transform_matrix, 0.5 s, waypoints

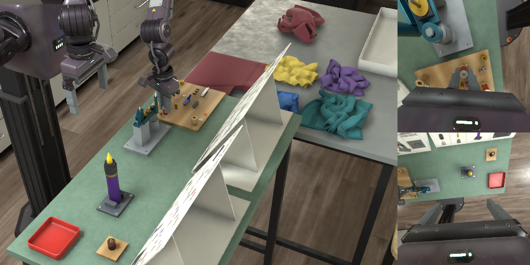R 442 -289 328, 0 0 -100, 0 -100 0, 110. L 431 90 40, 0 1 -100, -93 37 0, 18. Base. Camera 1134 -1083 1047, -34 69 -63, 90 44 0
right matrix: 1.000 0.000 -0.002 0.442 0.000 -1.000 0.001 -0.289 -0.002 -0.001 -1.000 0.328; gripper: 0.110
left matrix: -0.365 -0.931 0.003 0.431 -0.931 0.365 0.008 0.090 -0.009 0.000 -1.000 0.040; gripper: 0.018
base: 0.000 0.000 0.000

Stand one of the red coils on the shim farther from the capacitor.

right matrix: 1.000 0.000 -0.001 0.442 0.000 -1.000 0.000 -0.289 -0.001 0.000 -1.000 0.328
left matrix: -0.365 -0.931 0.002 0.431 -0.931 0.365 0.008 0.090 -0.008 0.001 -1.000 0.085; gripper: 0.008
